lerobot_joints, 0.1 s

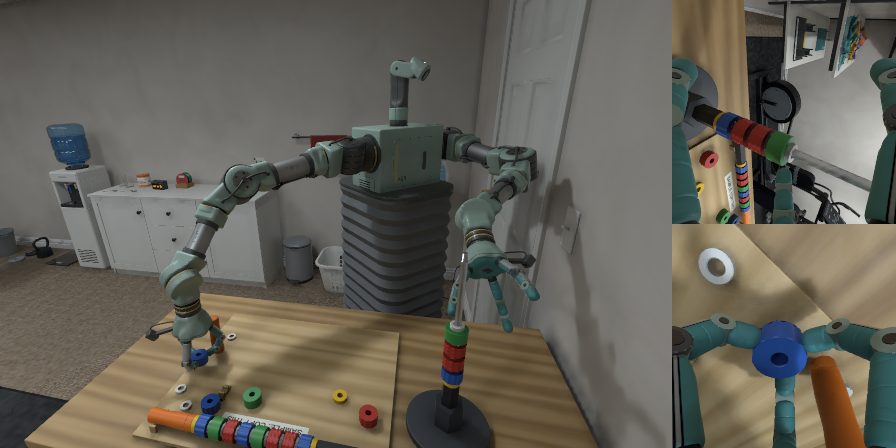R joints 75 86 -139 52 -52 52 -41, 169 -755 41, 0 0 -100, -87 49 0, 34, tips 0 -28 132, 20 12 132, -21 13 132. L joints 88 -10 -108 70 44 -50 -55, 630 -238 273, 71 -50 -50, 64 16 75, 142, tips 0 82 147, 71 -41 147, -71 -41 147. Torso joints 513. Base. Camera 968 -763 671, -82 44 -35, 48 87 -4
{"right_j1.pos": 74.8, "right_j2.pos": 86.0, "right_j3.pos": -139.1, "right_j4.pos": 52.0, "right_j5.pos": -52.4, "right_j6.pos": 52.0, "right_j7.pos": -41.1, "right_grip.pos": 24, "right_thumb_x.pos": 0.0, "right_thumb_y.pos": -28.0, "right_thumb_z.pos": 132.1, "right_index_x.pos": 19.5, "right_index_y.pos": 12.2, "right_index_z.pos": 131.5, "right_middle_x.pos": -20.7, "right_middle_y.pos": 13.0, "right_middle_z.pos": 131.8, "left_j1.pos": 88.2, "left_j2.pos": -9.8, "left_j3.pos": -108.0, "left_j4.pos": 70.2, "left_j5.pos": 44.3, "left_j6.pos": -49.6, "left_j7.pos": -55.0, "left_grip.pos": 100, "left_thumb_x.pos": 0.0, "left_thumb_y.pos": 82.0, "left_thumb_z.pos": 146.6, "left_index_x.pos": 71.1, "left_index_y.pos": -41.0, "left_index_z.pos": 146.5, "left_middle_x.pos": -71.0, "left_middle_y.pos": -41.1, "left_middle_z.pos": 146.6, "t1.pos": 512.7, "forward.pos": 0.0, "left.pos": 0.0, "turn_left.pos": 0.0}

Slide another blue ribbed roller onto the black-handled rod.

{"right_j1.pos": 80.6, "right_j2.pos": 89.7, "right_j3.pos": -136.2, "right_j4.pos": 55.7, "right_j5.pos": -65.2, "right_j6.pos": 55.9, "right_j7.pos": -35.9, "right_grip.pos": 14, "right_thumb_x.pos": 0.0, "right_thumb_y.pos": -22.3, "right_thumb_z.pos": 129.4, "right_index_x.pos": 12.8, "right_index_y.pos": 7.5, "right_index_z.pos": 127.8, "right_middle_x.pos": -13.0, "right_middle_y.pos": 8.7, "right_middle_z.pos": 128.7, "left_j1.pos": 88.2, "left_j2.pos": -9.8, "left_j3.pos": -108.0, "left_j4.pos": 70.2, "left_j5.pos": 44.3, "left_j6.pos": -49.5, "left_j7.pos": -55.0, "left_grip.pos": 100, "left_thumb_x.pos": 0.0, "left_thumb_y.pos": 82.0, "left_thumb_z.pos": 146.6, "left_index_x.pos": 71.1, "left_index_y.pos": -41.1, "left_index_z.pos": 146.5, "left_middle_x.pos": -71.1, "left_middle_y.pos": -41.1, "left_middle_z.pos": 146.5, "t1.pos": 512.7, "forward.pos": -0.1, "left.pos": 0.0, "turn_left.pos": 0.0}
